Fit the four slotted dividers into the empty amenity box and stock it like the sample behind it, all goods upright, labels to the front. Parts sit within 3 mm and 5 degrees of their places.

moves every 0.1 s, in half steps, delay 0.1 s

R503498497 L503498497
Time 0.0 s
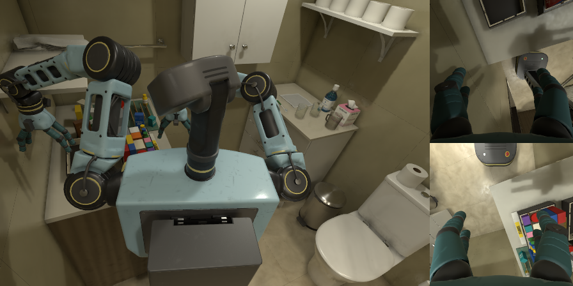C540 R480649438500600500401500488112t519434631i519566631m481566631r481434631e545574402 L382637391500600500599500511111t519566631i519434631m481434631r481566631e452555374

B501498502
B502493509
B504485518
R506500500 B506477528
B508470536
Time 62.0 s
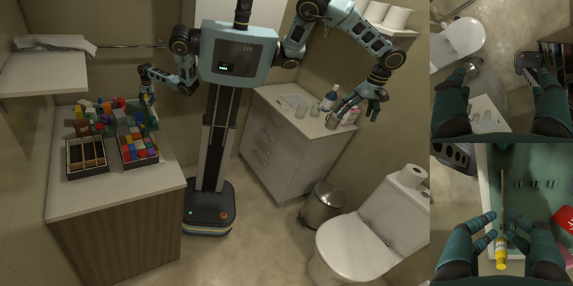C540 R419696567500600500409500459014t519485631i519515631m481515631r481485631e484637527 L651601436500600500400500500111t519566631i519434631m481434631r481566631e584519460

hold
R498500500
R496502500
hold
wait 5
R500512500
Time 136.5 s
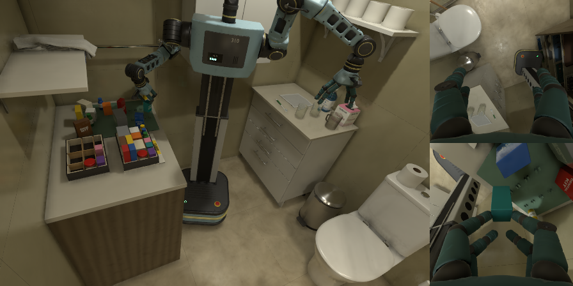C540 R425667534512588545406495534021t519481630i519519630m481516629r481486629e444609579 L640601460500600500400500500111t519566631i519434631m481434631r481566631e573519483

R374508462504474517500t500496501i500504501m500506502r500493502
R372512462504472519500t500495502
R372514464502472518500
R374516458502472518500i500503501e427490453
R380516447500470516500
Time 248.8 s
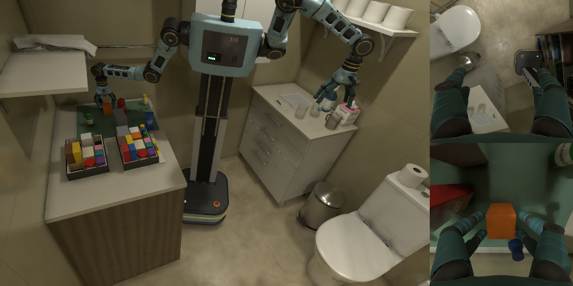C540 R360698553500600500410500457050t518467631i519533631m481533631r481467631e435632545 L638600460500600500400500500111t519566631i519434631m481434631r481566631e571518484

Rt500505500i500495500m500495500r500505500
Rt500505500i500495500m500495500r500505500
Rt500501500i500498500m500499500r500501500
Rt500504499i500493499m500494499r500506499
Rt500506499i500489498m500490498r500510498
hold
R502490498t500506499
R503472492
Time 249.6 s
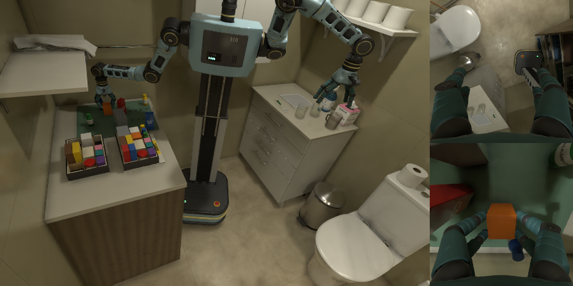C540 R360698553500600500410500457042t518471631i519530631m481529631r481471631e435632545 L638600460500600500400500500111t519566631i519434631m481434631r481566631e571518484

R508456471499500506500
R515446441499500512500e541524477
R523448412498500520500
R528456389497500526500
R529464377495500528500
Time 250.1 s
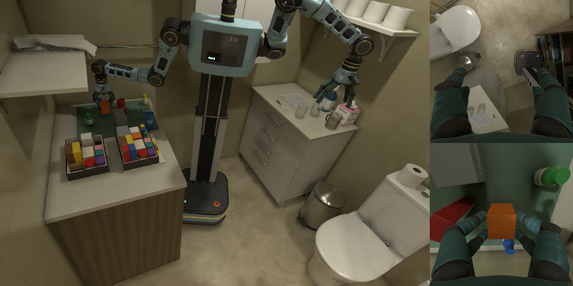C540 R362688540490599500410491457042t518471631i519530631m481529631r481471631e444637540 L638600460500600500400500500111t519566631i519434631m481434631r481566631e571518484

R530470371495498526500
R526474370495498522500
R522478370496498514500
R518478369
R514480369498498498500
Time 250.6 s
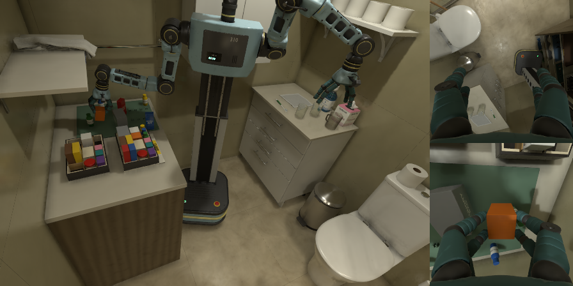C540 R368683511476597497413477456042t518471631i519530631m481529631r481471631e455641529 L639601460500600500400500500111t519566631i519434631m481434631r481566631e571518484

R510480368499498492500
R506482370500500484500
R502482369502500480500
R500482371503500476500
R500484381503498476500
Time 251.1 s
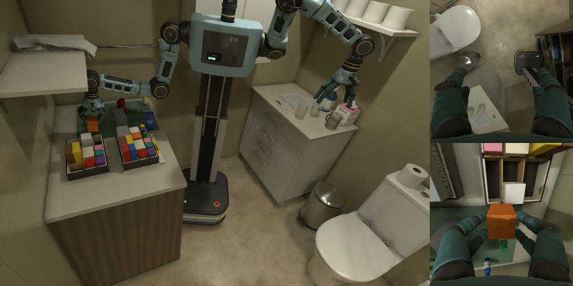C540 R369679482486599499411487456042t518471631i519530631m481529631r481471631e445639513 L638601460500600500400500500111t519566631i519434631m481434631r481566631e572518484

R501490395501498478500
R501498422500498482500
R500506448499500488500
R501508474499500492500
R501506490
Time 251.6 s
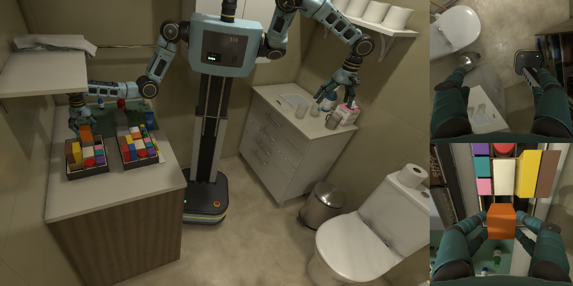C540 R369679466499600500411499455042t518471631i519530631m481529631r481471631e437633503 L638601460500600500400500500111t519566631i519434631m481434631r481566631e572518484

hold
hold
hold
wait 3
R500498498
R499502492
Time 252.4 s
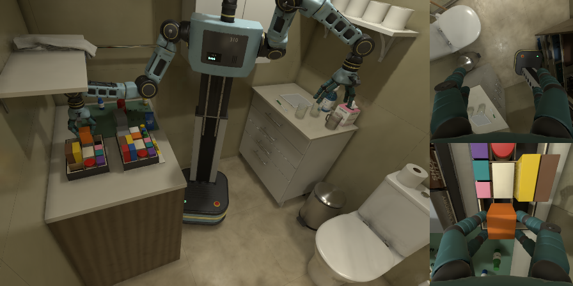C540 R369680465500600500411500455042t518471631i519530631m481529631r481471631e436633502 L638601460500600500400500500111t519566631i519434631m481434631r481566631e571518484

R499506490
R499510494
R500518500
R500526504
R501530506
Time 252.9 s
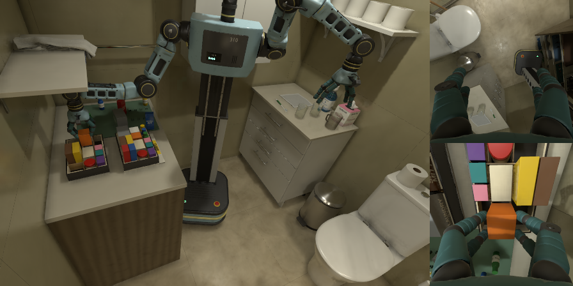C540 R368684463500600500411500455042t518471631i519530631m481529631r481471631e435632501 L638601460500600500400500500111t519566631i519434631m481434631r481566631e571518484

R501528506
R502522504
R502518502
R502520502
R502524500
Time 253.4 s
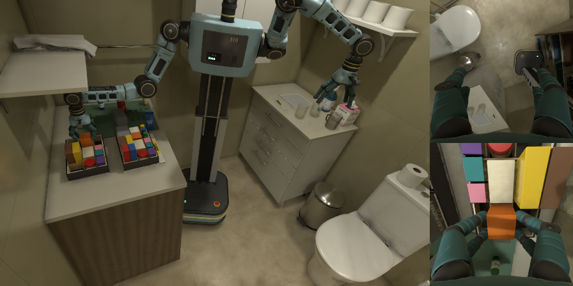C540 R368689464500600500411500455042t518471631i519530631m481529631r481471631e435632501 L638600460500600500400500500111t519566631i519434631m481434631r481566631e571518484

R502532500
R502536498
R504536500
R504530500
hold
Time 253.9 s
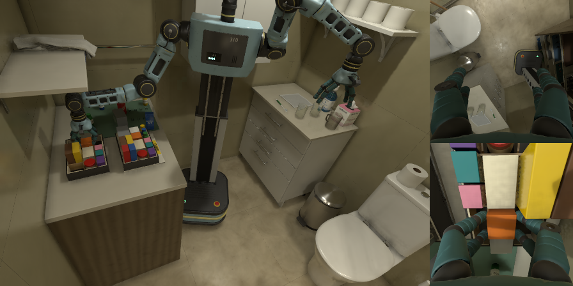C540 R368696464500600500411500455042t518471631i519530631m481529631r481471631e435632501 L638600460500600500400500500111t519566631i519434631m481434631r481566631e571518484

R502506500
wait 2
R502498502
Rt500505499i500493499m500493499r500507499
R502500502t500502500i500498500m500498500r500502500
Rt500499500i500501500m500501500r500499500
Rt500497500i500503500m500503500r500497500
R502498502500498500500t500496500i500503500m500504500r500496500
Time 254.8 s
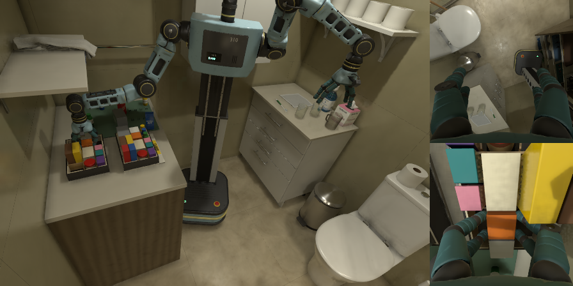C540 R369698464500600500411500455045t518470631i519531632m481531631r481470631e434632501 L639601460500600500400500500111t519566631i519434631m481434631r481566631e571518484

R502492502
R502482502m500502500r500498500
R502470502
R503458504
R506450519e516508504
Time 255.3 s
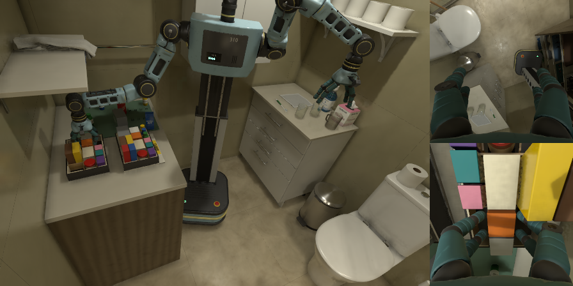C540 R369695464500600500411500454050t518467631i519533632m481534631r481467631e435632502 L638601460500600500400500500111t519566631i519434631m481434631r481566631e571518484

R513448540
R522456571500498500500
R531470596500496500500
R536480615500494500500
R540486622
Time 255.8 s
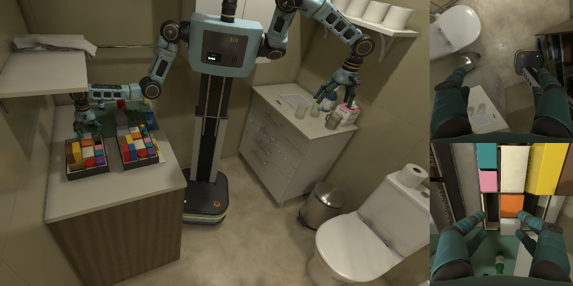C540 R372686476500600499412499453050t518467631i519533632m481534631r481467631e443638510 L638601460500600500400500500111t519566631i519434631m481434631r481566631e571518484

R540488622502494498500
R540488622
R538488621502494498500
R540490622
R538490619502494500500
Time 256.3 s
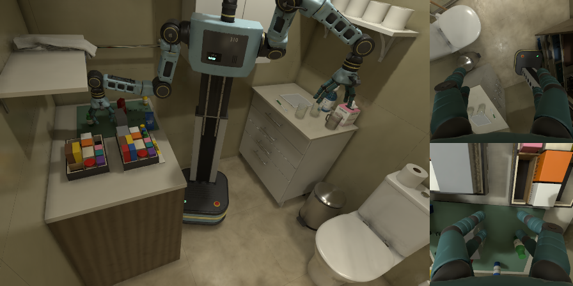C540 R380683501500600499414499449050t518467631i519533632m481534631r481467631e454641525 L639601460500600500400500500111t519566631i519434631m481434631r481566631e571518484

R536492615
R532494603502496500500
R526500586502496498500
R519508561
R512514538
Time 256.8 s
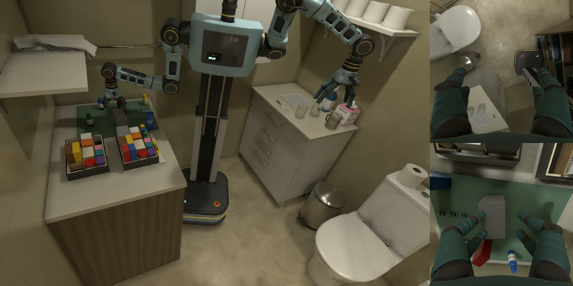C540 R387682523499600500415499447050t518467631i519533632m481534631r481467631e462641536 L639601460500600500400500500111t519566631i519434631m481434631r481566631e571518484

R506512519500500500500
hold
hold
hold
R500512502t500494500i500506500m500505500r500494500
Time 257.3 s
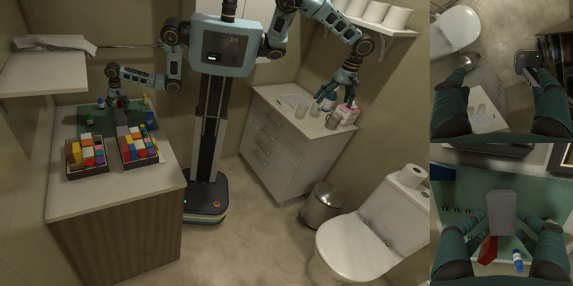C540 R388684527500600500416500446050t518467631i519533632m481534631r481467631e463641537 L639601460500600500400500500111t519566631i519434631m481434631r481566631e571518484

R500526504t500491500i500509500m500508500r500492500e501502492
R500540504
R500544502
R500540500
R500530500
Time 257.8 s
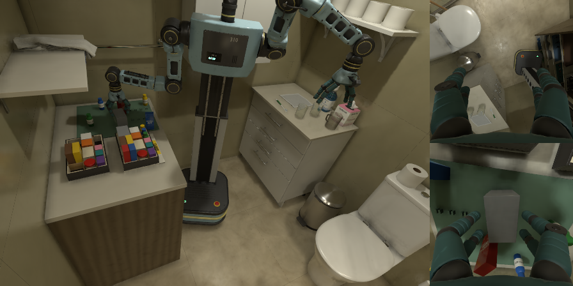C540 R388692527500600500416500446067t518458631i519542632m481541631r481459631e464641536 L639601460500600500400500500111t519566631i519434631m481434631r481566631e571518484

R500518502
hold
hold
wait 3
Rt500504500i500496500m500496500r500505500
hold
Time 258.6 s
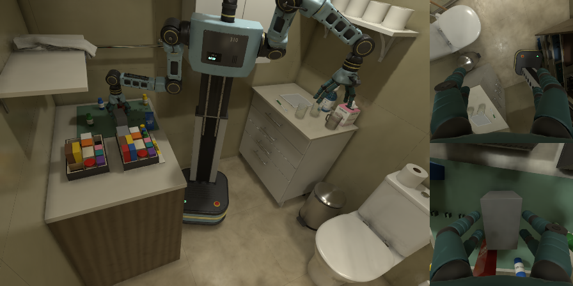C540 R388694527500600500416500446067t518458631i519542632m481541631r481459631e464641536 L639601460500600500400500500111t519566631i519434631m481434631r481566631e571518484

Rt500504500m500496500
Rt500505500i500496500m500495500r500505500
Rt500505500i500496500m500495500r500505500
Rt500505500i500496500m500495500r500505500
Rt500505500i500495500m500500499r500500499
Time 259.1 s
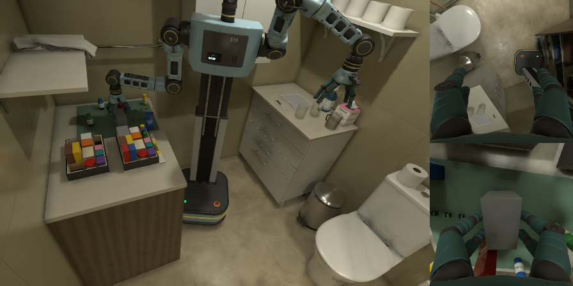C540 R388694527500600500416500446054t518466632i519536632m481536631r481465631e464641536 L639601460500600500400500500111t519566631i519434631m481434631r481566631e571518484

Rt500501499i500498499m500498499r500502499
Rt500504499i500493499m500492499r500508499
Rt500506499i500490499m500488499r500511499
Ri500490499m500489499e496496520
R500498502m500490499e489486557
Re481474592
Re471460609
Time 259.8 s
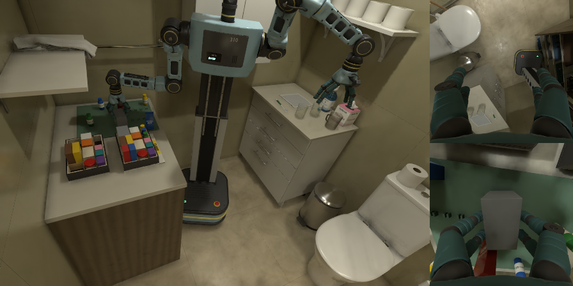C540 R388694527500600500416500446052t518467631i519535631m481535631r481467631e463640539 L639601460500600500400500500111t519566631i519434631m481434631r481566631e571518484

Re462450610
Re455442605
Re448434598
R504494500e450434583
R506476501498500502500e469448559
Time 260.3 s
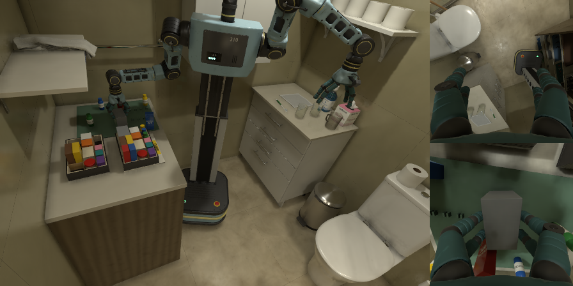C540 R388694527499600501416500446052t518467631i519535631m481535631r481467631e453627565 L639601460500600500400500500111t519566631i519434631m481434631r481566631e572518484

R510458499497500508500
R519442496498498520500
R526432487500498530500
R529426475499500538500
R520430454498502536500
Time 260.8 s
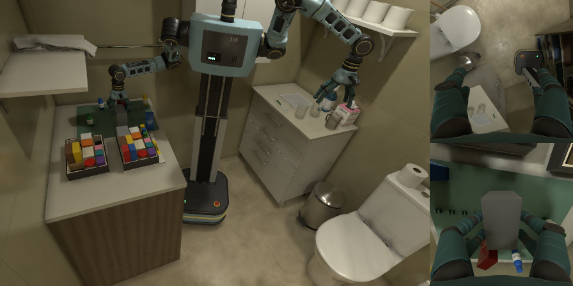C540 R391684525487599500417489446052t518467631i519535631m481535631r481467631e459622573 L638600460500600500400500500111t519566631i519434631m481434631r481566631e571518484

R495446425495502524500
R472466396495502509500
R454484382494502497500e404542432
R446494377493504491500e391536420
R442498378494504487500
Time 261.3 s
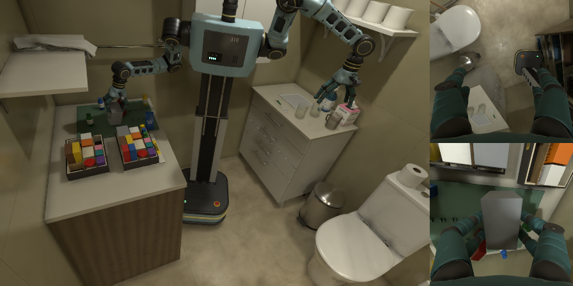C540 R387675507475597498418478448052t518467631i519535631m481535631r481467631e449628563 L639601460500600500400500500111t519566631i519434631m481434631r481566631e572518484

R442498380494504485500
R441496386496504485500
R439496392498504484500
R433498403500504482500
R428498417502504480500
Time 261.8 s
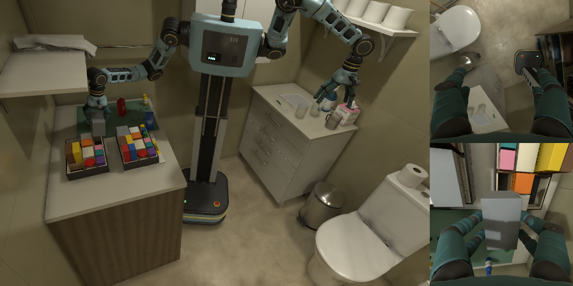C540 R376675483486599496414486451052t518467631i519535631m481535631r481467631e431631544 L638601460500600500400500500111t519566631i519434631m481434631r481566631e572518484

R423500434505506478500
R421500450506506481500
R424500461506506487500
R434498466
R451498474498502502500
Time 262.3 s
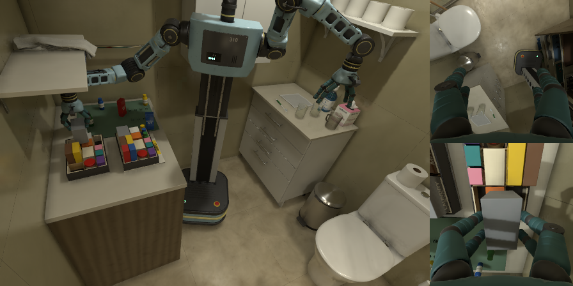C540 R359675468501600501411501454052t518467631i519535631m481535631r481467631e415622521 L638600460500600500400500500111t519566631i519434631m481434631r481566631e572518484

R468498482
R485500490
hold
hold
R502498502500500502500
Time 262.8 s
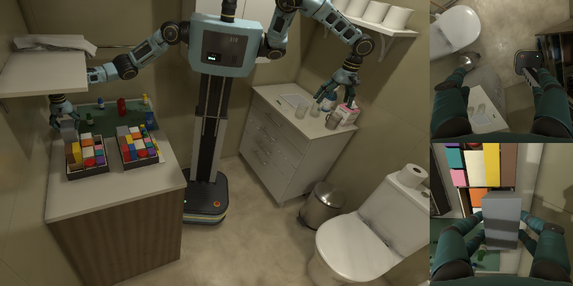C540 R352675464501600500411501455052t518467631i519535631m481535631r481467631e411616513 L638601460500600500400500500111t519566631i519434631m481434631r481566631e572518484

hold
R504498502
hold
hold
hold
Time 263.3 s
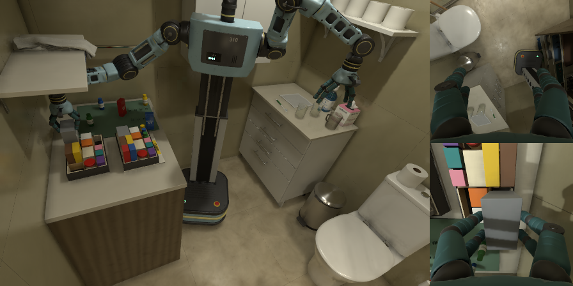C540 R352675464500600500411500455052t518467631i519535631m481535631r481467631e411617513 L638600460500600500400500500111t519566631i519434631m481434631r481566631e572518484

hold
hold
hold
hold
R503496504
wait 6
R504500498
R506502497
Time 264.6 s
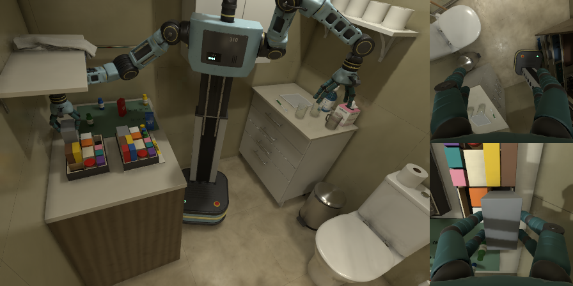C540 R352675464500600500411500455052t518467631i519535631m481535631r481467631e411617514 L638600460500600500400500500111t519566631i519434631m481434631r481566631e572518484

R506516497500502500500
R506528499
R504536500
R504536500
R502528502
